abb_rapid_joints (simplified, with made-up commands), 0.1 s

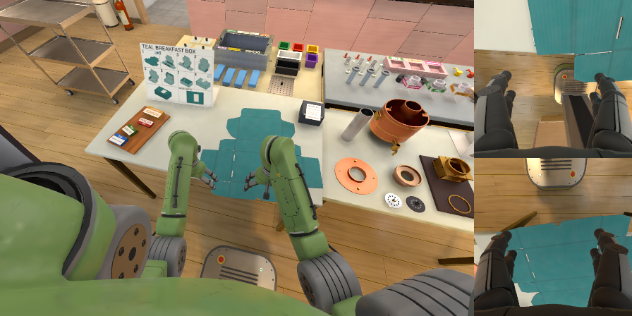R joints -28 -37 85 61 125 141 63, 388 -29 905, 0 0 -100, 0 100 0, 126, tips 18 -74 147, 18 74 147, -18 74 147, -18 -74 147. L joints 9 -37 65 81 54 -140 135, 387 251 853, 0 0 -100, 0 -100 0, 126, tips 18 74 147, 18 -74 147, -18 -74 147, -18 74 147. Torso joints 722. Base. Camera 101 20 1554, 52 11 -85, 21 -98 0
T_ROB_R: MoveAbsJ [-28.4,-37.0,85.3,61.2,125.1,141.3,63.5], v10, fine, tool0;
T_ROB_R: g_MoveTo 126.1;
T_ROB_R: Set_thumb [18.4,-73.8,146.7];
T_ROB_R: Set_index [18.4,73.6,146.7];
T_ROB_R: Set_middle [-18.4,73.6,146.7];
T_ROB_R: Set_ring [-18.4,-73.6,146.7];
T_ROB_L: MoveAbsJ [9.4,-37.0,64.7,81.2,53.9,-140.0,134.6], v10, fine, tool0;
T_ROB_L: g_MoveTo 126.1;
T_ROB_L: Set_thumb [18.4,74.0,146.6];
T_ROB_L: Set_index [18.4,-74.1,146.5];
T_ROB_L: Set_middle [-18.4,-74.1,146.5];
T_ROB_L: Set_ring [-18.4,74.1,146.5];
Set_torso [722.1];
Set_base [0.0,0.0,0.0];

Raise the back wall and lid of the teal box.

T_ROB_R: MoveAbsJ [-28.0,-37.8,85.5,62.0,125.3,141.2,63.3], v150, fine, tool0;
T_ROB_L: MoveAbsJ [8.9,-37.6,64.9,81.7,53.8,-140.0,135.0], v150, fine, tool0;
Set_base [10.7,26.1,-1.0];
